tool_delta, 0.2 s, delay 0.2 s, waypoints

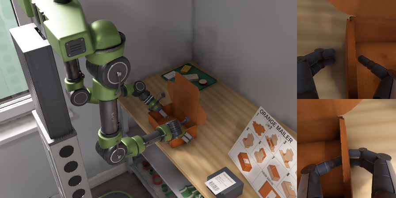R 134 1266 1328, 52 80 30, 49 1 -87, 4, tips 0 -9 123, 12 11 127, -12 12 127. L 26 1280 1538, 53 81 24, 42 -1 -91, 51, tips 0 35 130, 12 -33 132, -12 -33 132. Base. Camera 1296, -4 60 80, 100 6 0

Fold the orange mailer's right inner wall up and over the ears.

R500500502505494499496t500508497i500491497m500490496 L494500508500500500500t500499500i500499500m500499500 B500500500
